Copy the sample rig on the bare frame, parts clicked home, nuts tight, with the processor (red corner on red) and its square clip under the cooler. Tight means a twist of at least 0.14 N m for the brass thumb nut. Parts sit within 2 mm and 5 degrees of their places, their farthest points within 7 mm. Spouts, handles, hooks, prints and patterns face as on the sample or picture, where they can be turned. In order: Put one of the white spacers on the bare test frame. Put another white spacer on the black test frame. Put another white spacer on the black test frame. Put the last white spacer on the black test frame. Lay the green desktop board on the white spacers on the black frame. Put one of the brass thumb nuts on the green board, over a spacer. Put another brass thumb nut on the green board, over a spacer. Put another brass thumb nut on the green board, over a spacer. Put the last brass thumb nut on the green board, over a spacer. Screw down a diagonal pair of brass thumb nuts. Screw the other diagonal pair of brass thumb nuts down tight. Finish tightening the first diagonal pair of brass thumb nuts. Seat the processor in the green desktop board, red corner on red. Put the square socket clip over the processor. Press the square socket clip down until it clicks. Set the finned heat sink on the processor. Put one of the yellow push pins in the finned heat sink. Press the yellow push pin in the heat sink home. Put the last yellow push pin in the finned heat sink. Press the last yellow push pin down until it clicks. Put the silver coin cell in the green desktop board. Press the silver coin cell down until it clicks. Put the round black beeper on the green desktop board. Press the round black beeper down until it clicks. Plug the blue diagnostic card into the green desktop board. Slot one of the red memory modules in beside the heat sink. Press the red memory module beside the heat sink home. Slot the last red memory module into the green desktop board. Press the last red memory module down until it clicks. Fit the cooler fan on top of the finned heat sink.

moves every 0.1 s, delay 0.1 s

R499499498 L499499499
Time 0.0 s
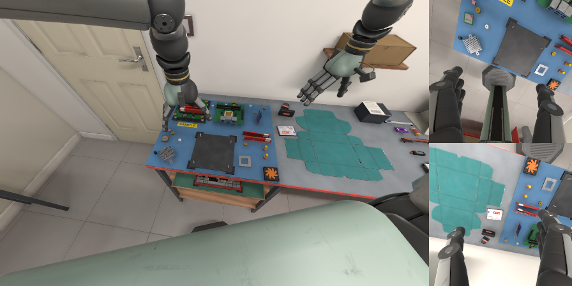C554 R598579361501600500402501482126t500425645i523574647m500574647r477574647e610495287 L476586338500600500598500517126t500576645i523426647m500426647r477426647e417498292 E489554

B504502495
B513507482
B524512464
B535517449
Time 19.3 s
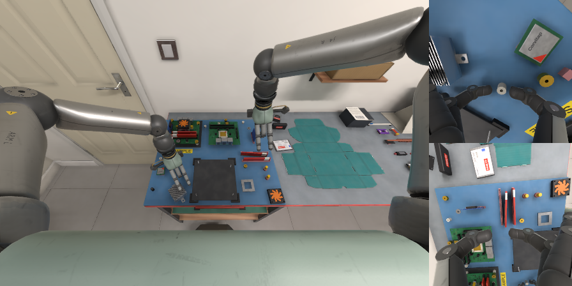C554 R551623356517599500500500400026t500477629i523602629m500521631r477602629e585515311 L452669329505600491451510586027t500523629i523388619m500479631r477403634e394553311 E500554

L499505499i500519517
L499501499i500520518
L498498500i500521518e503496502
L498499501i500520516
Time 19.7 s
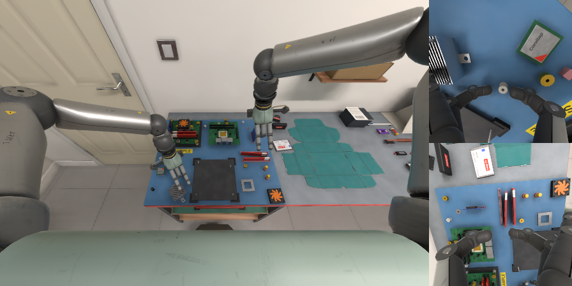C554 R551622356517599500500500400026t500477629i523602629m500521631r477602629e585515311 L452668329505599491451511586027t500523629i523392623m500479631r477403634e394552311 E500554

L498502501i500519515
Li500520514
Li500520514
Lt500498500i500510508m500502500
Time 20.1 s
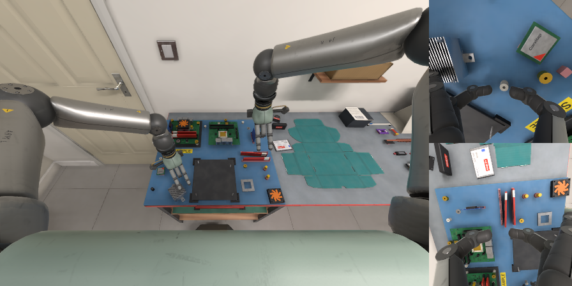C554 R551623357517599500500500400026t500477629i523602629m500521631r477602629e585516312 L452667329505600492450510586027t500523629i523396627m500479631r477403634e394551312 E500554

Lt500495500i500505505m500505500
Li500504504m500505500
Lt500496500m500505500
Lt500497500m500505500
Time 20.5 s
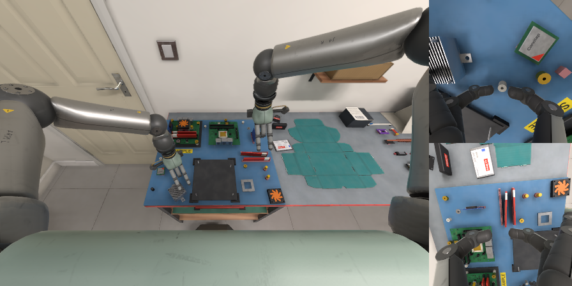C554 R551623356517599500500500400026t500477629i523602629m500521631r477602629e585515311 L452667329504600493450508586020t500520629i523391623m500482631r477403634e394551311 E500554

Lt500497500m500505500
Lt500497500i500506506m500505500
Lt500496500m500505500
Lt500496500m500505500
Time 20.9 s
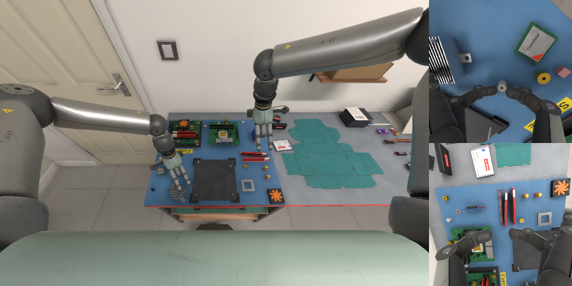C554 R551623356517599500500500400026t500477629i523602629m500521631r477602629e585515311 L452667329504600493450508586012t500517629i523392623m500488631r477403634e394551311 E500554

Lt500496500m500505500
R500500499 Lt500500499i500506506m500503498
Lt500498497i500508508m500506495r500497498
Lt500496496i500510509m500509493r500501501
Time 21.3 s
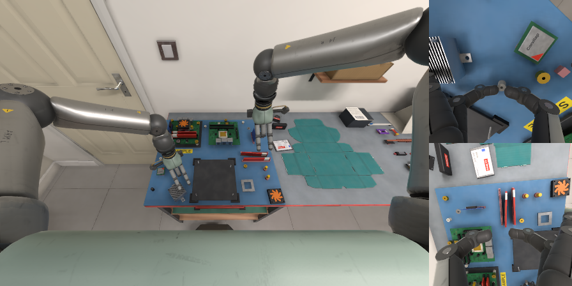C554 R551623356517599500500500400026t500477629i523602629m500521631r477602629e585516311 L452667330504600494450508586008t500516630i523392623m500490632r477403634e394551311 E500554

Lm500508495r500504503
R501500498 L499502499t500494497m500508496r500507505
R505501495500500501500 L499497499i500510509r500507505
R510504490500500503500 L499491499i500510509r500507504
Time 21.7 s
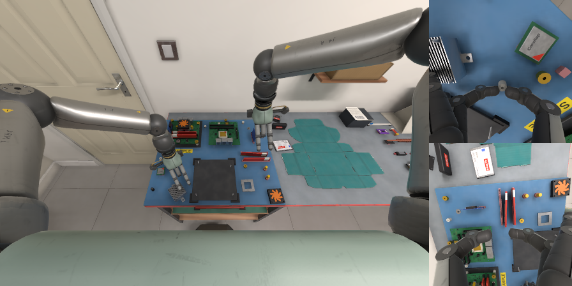C554 R551623356517599500500500400026t500477629i523602629m500521631r477602629e585516311 L452667329504600493450508586008t500516629i523393625m500491630r477406636e394551311 E500554

R520508481500500506500e538511487 L499485500i500510509r500507504
R530512472500500509500e556520478 L501480499i500511509r500507504
R541517464500500512500 L507479496i500508506r500507504
R545519460500500513500 L514481493r500507504
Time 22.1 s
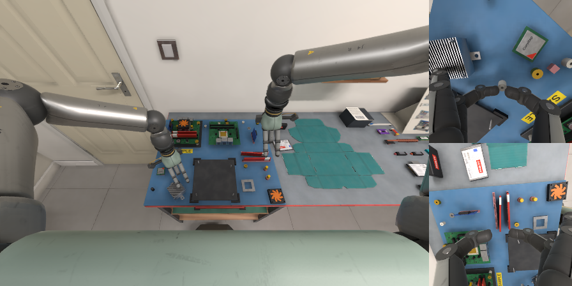C554 R560626348509600500500500400026t500477629i523602629m500521631r477602629e602520305 L452661329503600495450506586008t500516629i523406637m500491631r477414641e393547310 E500554

R543519459500500513500e565534447 L525487488
R539518462500500512500e558542443 L537493483
R533516470500500509500e542537450 L549498478
R525512478500500506500e525527463 L555499474
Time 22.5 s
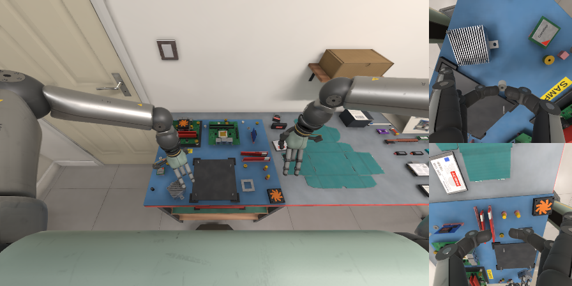C554 R576635332490599500500500400026t500477629i523602629m500521631r477602629e629534282 L462655325503600496450505587008t500516629i523412641m500491631r477420645e399545314 E500554

R515509485500500503500e513517478 L558500473
R507506492 L560500472
R502502497 L559500472e561507513
L560499472
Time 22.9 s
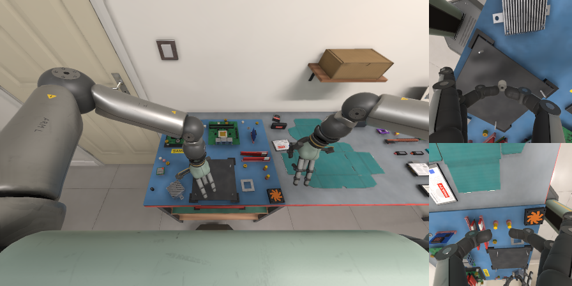C554 R583639325484599500500500400026t500477629i523602629m500521631r477602629e636542270 L487655313503600496450505587008t500516629i523413641m500491631r477420645e420549322 E500554

R499499499 L555499473
L548499476
L540501480
L530503485
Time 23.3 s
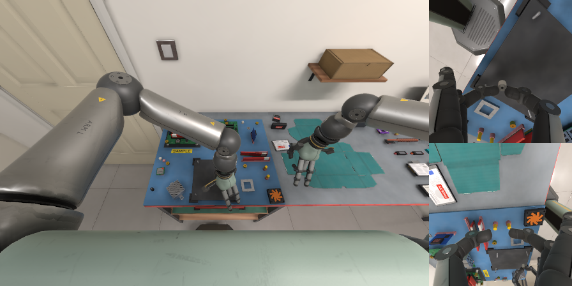C554 R584640325484599500500500400026t500477629i523602629m500521631r477602629e636542270 L511655302503600496450505586008t500516629i523413641m500491631r477420645e445552324 E500554

L517506492
L505507496
L500505498
L499501499501500500500
